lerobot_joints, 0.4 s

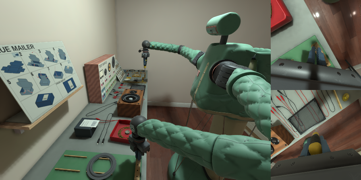R joints 120 84 -109 118 -82 98 -127, 590 -531 1138, 0 1 -100, -33 -94 -1, 29. L joints 98 82 -121 125 -103 70 -87, 543 471 849, 0 0 -100, -74 67 0, 8. Torso joints 691. Base. Camera 495 952 1443, 13 -91 -40, -99 -14 1
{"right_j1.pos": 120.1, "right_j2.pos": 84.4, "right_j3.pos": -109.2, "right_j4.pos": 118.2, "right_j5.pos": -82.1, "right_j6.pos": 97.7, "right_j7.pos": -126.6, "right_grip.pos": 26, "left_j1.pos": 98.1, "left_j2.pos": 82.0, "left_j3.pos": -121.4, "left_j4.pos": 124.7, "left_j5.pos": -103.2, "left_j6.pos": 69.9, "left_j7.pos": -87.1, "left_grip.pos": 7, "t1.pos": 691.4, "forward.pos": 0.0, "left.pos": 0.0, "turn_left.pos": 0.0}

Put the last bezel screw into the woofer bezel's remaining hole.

{"right_j1.pos": 120.1, "right_j2.pos": 84.3, "right_j3.pos": -109.2, "right_j4.pos": 118.2, "right_j5.pos": -82.1, "right_j6.pos": 97.7, "right_j7.pos": -126.6, "right_grip.pos": 17, "left_j1.pos": 100.4, "left_j2.pos": 80.8, "left_j3.pos": -117.0, "left_j4.pos": 127.8, "left_j5.pos": -99.4, "left_j6.pos": 75.5, "left_j7.pos": -84.1, "left_grip.pos": 0, "t1.pos": 691.5, "forward.pos": 0.0, "left.pos": 0.0, "turn_left.pos": 0.0}
